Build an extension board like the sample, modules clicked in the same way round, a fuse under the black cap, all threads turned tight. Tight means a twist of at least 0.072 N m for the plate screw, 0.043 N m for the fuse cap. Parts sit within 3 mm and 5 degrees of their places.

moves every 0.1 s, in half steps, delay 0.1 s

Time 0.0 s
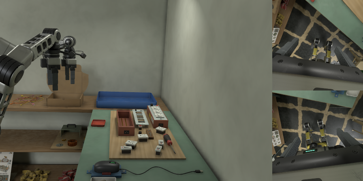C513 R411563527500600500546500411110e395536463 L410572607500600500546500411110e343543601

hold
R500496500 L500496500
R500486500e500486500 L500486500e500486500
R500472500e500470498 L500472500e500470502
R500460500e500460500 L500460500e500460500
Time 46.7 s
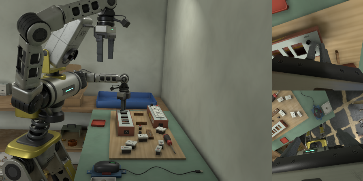C513 R470529507500600500478500402110e417502468 L483632680500600500531500595014e410578676

L500500500500382500500e504512499
L500500500500382500500
L500500500500382500500e500502500
L500500500500380500500
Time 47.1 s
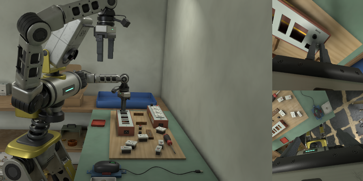C513 R470529507500600500478500402110e417502468 L483632681500600500446500584014e410579676

L500500500500380500500e502510498
L500500500500382500500
L500500500500382500500e504508499
L500500500500382502500
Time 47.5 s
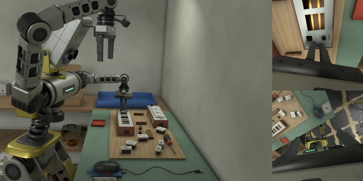C513 R470529507500600500478500402110e417502467 L483632681500600500400500510014e410580675

L500500500500382500500e500502500
L500500500500382500500e502510498
L500500500500382500500
L500500500500390500486
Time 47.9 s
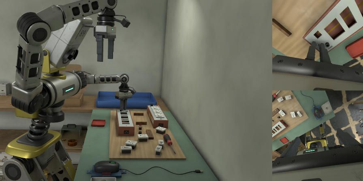C513 R470529507500600500478500402110e417502467 L482632680500600500430500429014e411582675

L500500500500430500500
Le498504500
L502500500500496500500
L500500500500508500500
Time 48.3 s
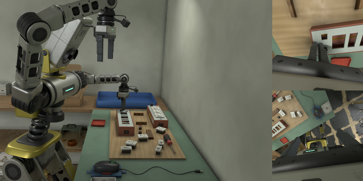C513 R470529507500600500478500402110e417502467 L482632680500600500476500403007e411582675

L500500500500550500500e500500500
L500500500500594500500
L500500500500614500500e500498500
L500500500500618500500
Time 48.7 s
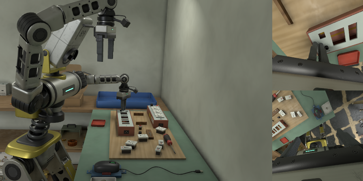C513 R470529507500600500478500402110e417502468 L482632681500600500443500418007e411581675

L500500498500618500500e502496500
L500500498500618500500
L500500498500620500500e498492502
L498500498500620500500
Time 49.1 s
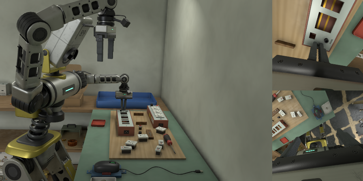C513 R470529507500600500478500402110e417502467 L483632681500600500400500492007e411580675

L498500498500618500500e500498500
L498500500500618502500
L500500500500618502500e502498500
L500500500500618500500
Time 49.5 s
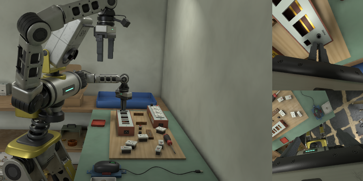C513 R470529507500600500478500402110e417502468 L483632681500600500432500573007e411579676

L500500500500618500500e500498500
L500500500500620500500
L500500500500620500500e502498500
L500500500500618500500
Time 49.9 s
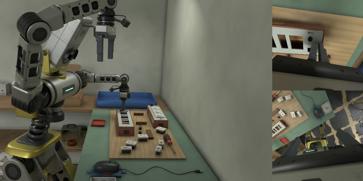C513 R470529507500600500478500402110e417502467 L483632680500600500514500599007e411578676

L500500500500618500500e500498500
L500500500500618500500
L500500500500618500500e502498500
L500500500500620500500
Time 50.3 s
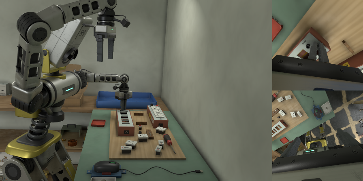C513 R470529507500600500478500402110e417502467 L482632680500600500586500551007e411577676

L500500500500620500500e500498500
L500500500500620500500
L500500500500620500500e502498500
L500500500500620500500
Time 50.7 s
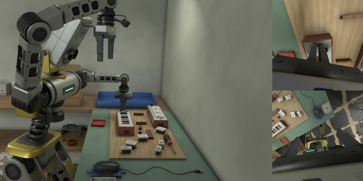C513 R470529507500600500478500402110e417502467 L482632680500600500594500465008e410576676

L500500500500618500500e502498500
L500500500500610500510
L500500500500570500509
L500500500500526500500
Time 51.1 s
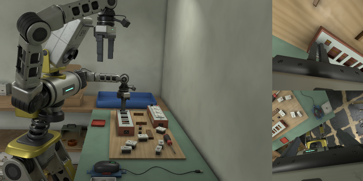C513 R470529507500600500478500402110e417502467 L482632680500600500534500406018e410575676

hold
hold
hold
L500478500
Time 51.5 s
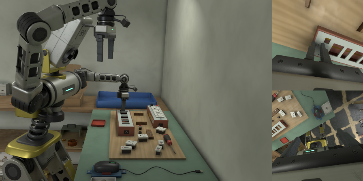C513 R470529507500600500478500402110e417502467 L482632680500600500523500403016e410575676

L500458498500498500500
L504450493500492500500e504502501
L510454484500480500500e516504501
L521472468500460500500e526500503
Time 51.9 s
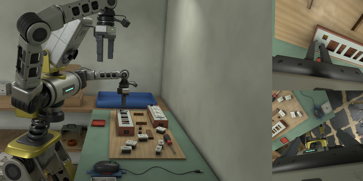C513 R470529507500600500478500402110e417502467 L483623679500600500528500404016e411575676

L530494453500442500500e530494504
L535504442500428500500e538496504
L540502437500420500500
L540502435500418500500
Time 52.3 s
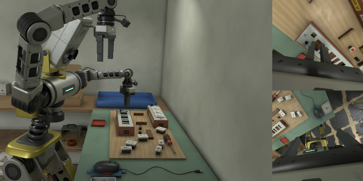C513 R470529507500600500478500402110e417502467 L490621668500600500568500426016e417574677

L540504435500416500503
L540504435498416500500
L541502433498416500500
L539502433500416500500
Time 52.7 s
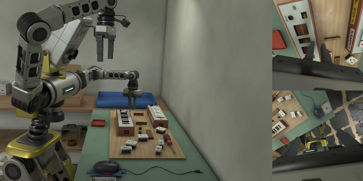C513 R470529507500600500478500402110e416502467 L498622654500600500598500480019e429571677

L540502435500418500500
L540502435500418498500
L540502435500416498500
L540502435500416500500
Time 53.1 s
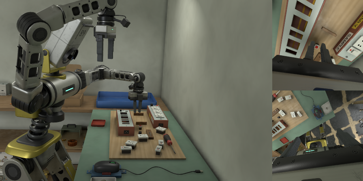C513 R470529507500600500478500402110e416502467 L507622639500600501591500541019e442569674

L540504435498416500500e563488472
L541504433498416500500e561484470
L540502435500416500503
L540502435500418500500
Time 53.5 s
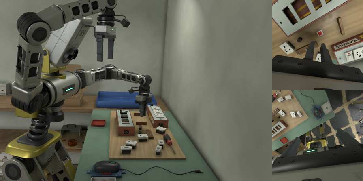C513 R470529507500600500478500402110e416502467 L516623624500600500550500587020e456566669

L538504436500420498500
L534508444500428498500
L530516453500440500500
L519540469500460500500
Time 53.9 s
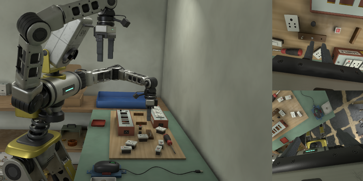C513 R470529507500600500478500402110e417502467 L523625611500600500496500600022e469565660

L509560486500480500500
L503560496e508514493
L500546500e505506495
L500526500
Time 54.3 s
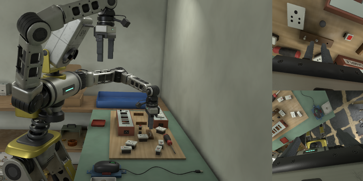C513 R470529507500600500478500402110e417502467 L525636608499600500482500598022e473567656

L500508500
hold
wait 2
L500506498
L499516494
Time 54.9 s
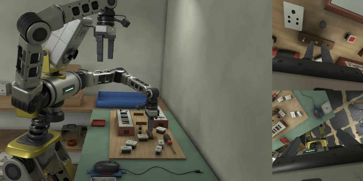C513 R470529507500600500478500402110e417502467 L525638608500600500482500598022e474568656

L499520496500498500500
L498518498
L500510498
L500504500
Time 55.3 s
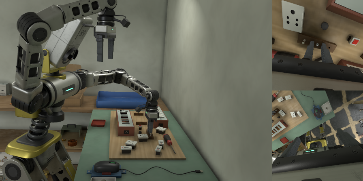C513 R470529507500600500478500402110e417502467 L525642607500600500481500598022e474569655

hold
L500500500500500500478
hold
hold
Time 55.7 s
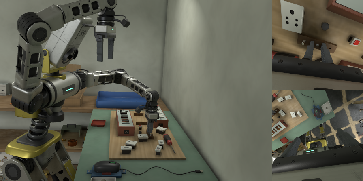C513 R470529507500600500478500402110e417502467 L525642607500600500481500598009e475569655

hold
hold
hold
L500484500
L500464500
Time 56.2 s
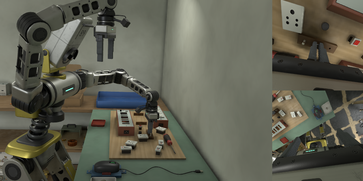C513 R470529507500600500478500402110e417502467 L525642607500600500481500598007e475569655

L498436500
L494420501500494500500
L480432500500478500500
L464456498500458500500
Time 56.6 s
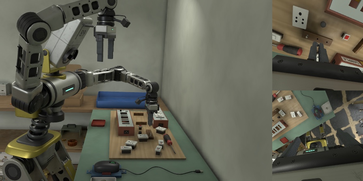C513 R470529507500600500478500402110e417502467 L524628607501600500477500597007e473566657

L448478495500438502500
L436494495500424502500
L429500495502418500500
L427500497500416500500
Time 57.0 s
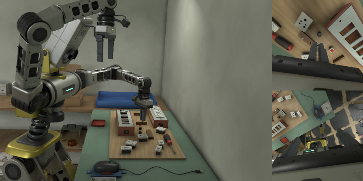C513 R470529507500600500478500402110e417502467 L512624607500600500434500575007e467565662

L427500495500416502500e464498523
L431502496500418502500
L442504496500428502500
L452508496500444502500
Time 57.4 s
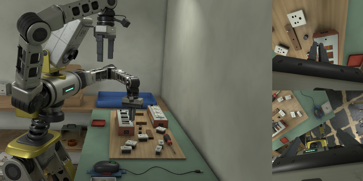C513 R470529507500600500478500402110e417502467 L497624606500600500403500524007e460565667

L470518498500466500500
L488528499500484500500
L496522501500494502500
hold
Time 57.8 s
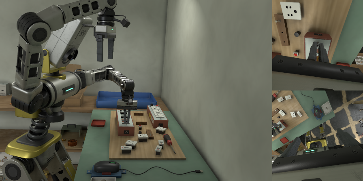C513 R470529507500600500478500402110e417502467 L491628606500600500400500502007e457567668

hold
hold
L502502498
hold
L500506500
